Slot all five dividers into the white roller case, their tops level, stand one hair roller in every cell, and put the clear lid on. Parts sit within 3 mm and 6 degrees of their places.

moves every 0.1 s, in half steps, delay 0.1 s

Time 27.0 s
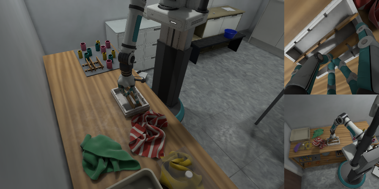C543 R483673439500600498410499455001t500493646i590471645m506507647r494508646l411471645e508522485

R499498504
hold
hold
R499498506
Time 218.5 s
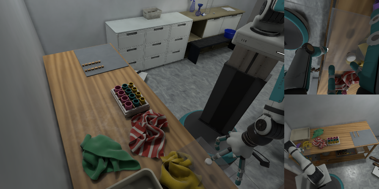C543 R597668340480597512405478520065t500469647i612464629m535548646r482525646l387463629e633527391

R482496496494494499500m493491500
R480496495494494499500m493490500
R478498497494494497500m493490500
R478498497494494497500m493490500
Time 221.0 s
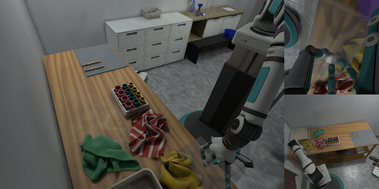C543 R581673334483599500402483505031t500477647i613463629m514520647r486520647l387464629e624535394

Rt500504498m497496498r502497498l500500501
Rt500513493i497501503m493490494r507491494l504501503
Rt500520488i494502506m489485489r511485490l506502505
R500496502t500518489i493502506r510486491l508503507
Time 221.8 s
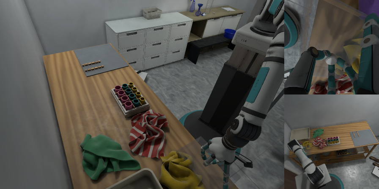C543 R581673334483599500402483505024t500481646i605466636m512516646r487517646l400468640e624534394

R548474534
R557476546
R538472561
R509466574
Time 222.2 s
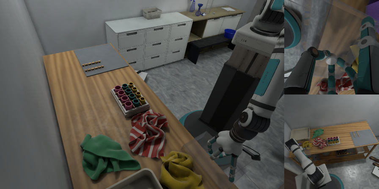C543 R591668342483599500402483505024t500481646i601467640m512516646r488517646l404468642e628521396

R477460584
R458456587m488486490l496499498
R450454588502502498500
R450456588
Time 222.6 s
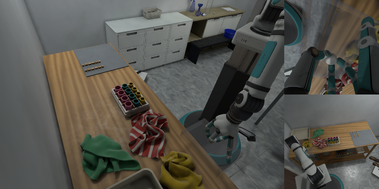C543 R586660360483599500402483505024t500481646i600468640m512516646r488517646l402468642e623509406

R450462590
R450466592500502500500t500519488l501500501
R449474594
R447480594
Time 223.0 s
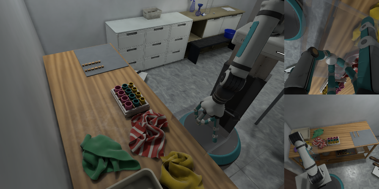C543 R575652379484599500402484507024t500481646i600468640m512516646r487517646l401468641e617500418

R446486592m487486490l499500500
R440488589
R431492582500502500500
R420492572
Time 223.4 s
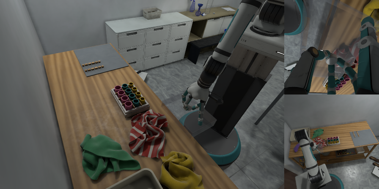C543 R564650396484599500402484507024t500481646i600468640m512516646r487517646l401468641e611498426

R413494563502502502500
R408496559502502502500
R406496554m487486489r513485489
R406496552500502500500
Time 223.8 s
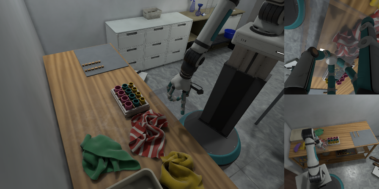C543 R546650410484599501402484508024t500481646i600468640m512516646r487517646l402468641e603501435

R406496552
R406496552t500520488
R406496552500502502500
R407496550r514485489
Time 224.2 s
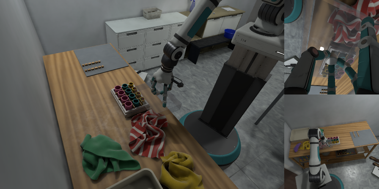C543 R525650421485599501402485509024t500481646i600468640m512516646r487517646l402468641e594508443

R407496550
R408498553
R408500553
R411504549
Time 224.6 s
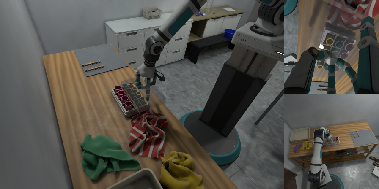C543 R505650432484599500402484510024t500481646i600468640m512516646r487517646l402468641e587518450

R428516539
R450530530
R474536517
R493534505
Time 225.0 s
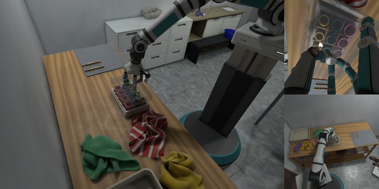C543 R489654441485599500402485510024t500481646i600468640m512516646r487517646l402468641e581533455

R502518498
hold
R502494498
hold
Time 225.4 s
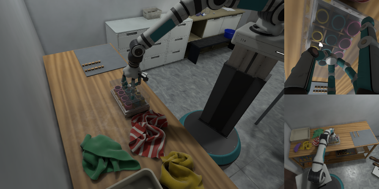C543 R487659442484599501402484510024t500481646i600468640m512516646r487517646l402468641e579538455

hold
hold
R504494499
hold
hold
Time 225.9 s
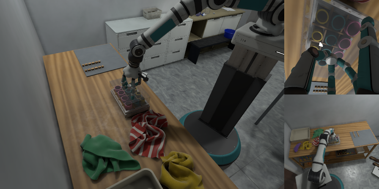C543 R487659441484599501402484510024t500481646i600468640m512516646r487517646l402468641e580538455

R504496499
hold
hold
R502496500500502498500
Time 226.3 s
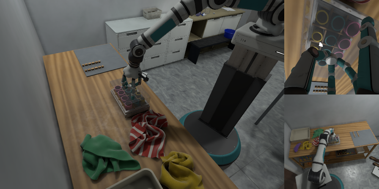C543 R488659441484599501402484510024t500481646i600468640m512516646r487517646l402468641e580538455

R502498498502502496500t500519488m486487489r515486488
R502502498502502496500
R504506499501500496500
R502508500
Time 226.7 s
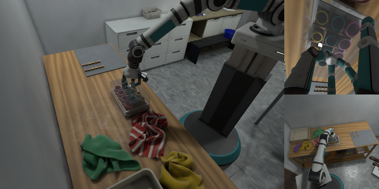C543 R488660441486599502402486511024t500481646i600468640m512517646r488517646l402468641e579540455

R502508500
R502506500
R504506501
R504504501
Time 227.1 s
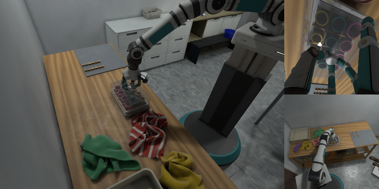C543 R487662441487599502401487511024t500481646i600468640m512517646r488517646l402468641e579543455

R504504501
R502504500
R502506500
R502506500
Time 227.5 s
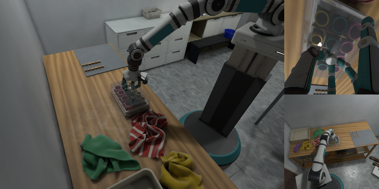C543 R487665441487599502401487511024t500481646i600468640m512517646r488517646l402468641e579545455

R504506501
R504506501
R502504500
R502502500
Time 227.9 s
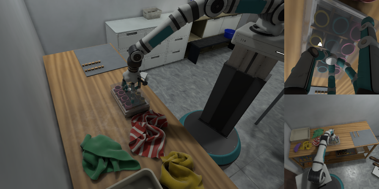C543 R488667441487599502401487510024t500481646i600468640m512517646r488517646l402468641e579546455

R502504500
R504506501
R502496500
hold
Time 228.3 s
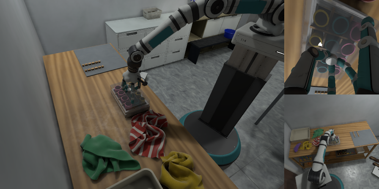C543 R487667441487599502401487511024t500482645i600468640m512517646r488517646l402468641e579547455

Rm485486489r515485488
R504496501
hold
hold
R504498499t500513493m490491493r510490493
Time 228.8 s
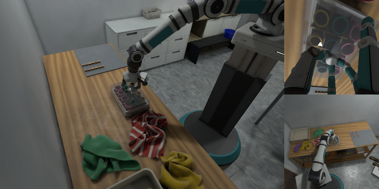C543 R487667441487599502401487511024t500482645i600468640m512517646r487517646l402468641e579546455

Rt500503499m497498499r503497499l499500500
Rt500499500m501500500r500501500
hold
Rt500499499m500500499r500500499
Rm500501499r500500499l501500501
Rt500496500m502503500r498502500
Rt500491501i505498496m505507500r496507500l494498496
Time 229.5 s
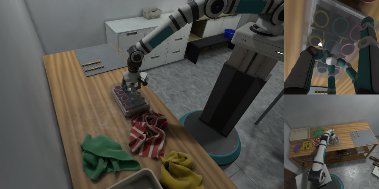C543 R488667441487599502401487511029t500479645i600468640m513519646r486519646l402468641e579546454

Rt500488501i507498495m507509500r493510500l490497492
Rt500490501i510497492m506508501l492497494
Ri506498495r497504501
Ri504499496l491497492
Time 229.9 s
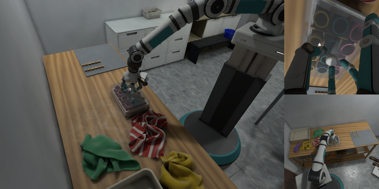C543 R488667441487599502401487510052t500467646i608465634m520528646r480528646l396466637e579546454

R502492500t500499500i504499496
R502478500t500499500l496499497
R504460501i502499498l496499496
R508440503i502499498l497499497
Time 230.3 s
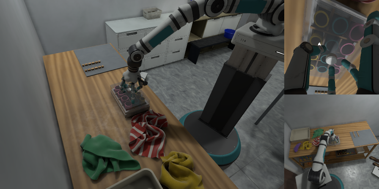C543 R488665441487599502401487510055t500465647i609465633m521529647r479529647l390464632e579545454

R518426504
R539420507i504499496
R558424507
R565436508
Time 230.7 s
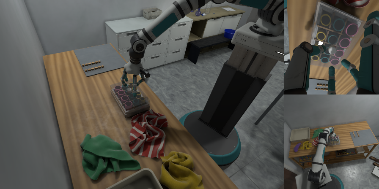C543 R491651442487599502401487510055t500465647i609465633m521529647r479529647l387463629e582529455

R559452510
R545468508
R529480506
R516490502
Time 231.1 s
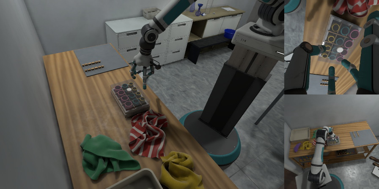C543 R503640443486599502401486510055t500465647i609465633m521529647r479529647l387463629e588512456

hold
hold
hold
hold
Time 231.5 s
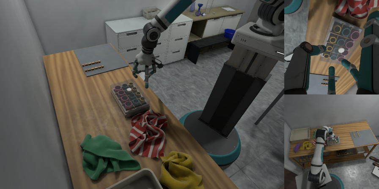C543 R505639443487599502401487510055t500465647i609465633m521529647r479529647l387463629e589510456

hold
R502498502
hold
hold
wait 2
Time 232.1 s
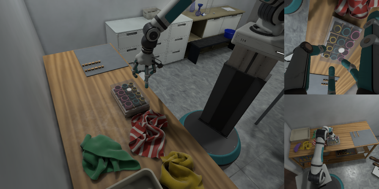C543 R505639444487599502401487511055t500465647i609465633m521529647r479529647l387463629e589510456

hold
hold
hold
hold
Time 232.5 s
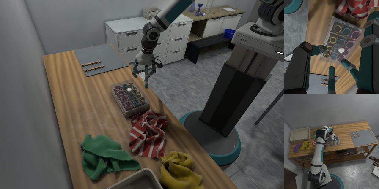C543 R505639444487599502401487510055t500465647i609465633m521529647r479529647l387463629e589510456

hold
hold
hold
hold
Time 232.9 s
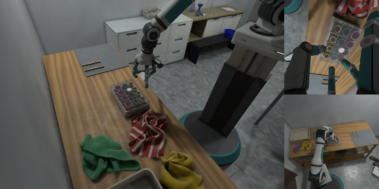C543 R505639444487599502401487510055t500465647i609465633m521529647r479529647l387463629e589510456

done
